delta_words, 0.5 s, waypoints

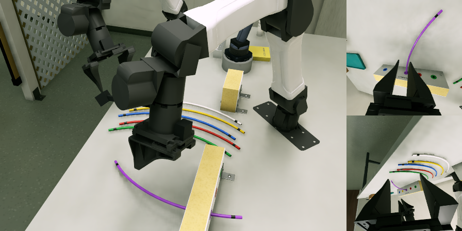R -165 539 763, 36 80 -48, 83 -5 55, 75. L -60 496 440, -9 96 -28, 53 29 80, 26. Camera 1418, 0 65 76, 100 0 0

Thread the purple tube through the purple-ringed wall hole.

done
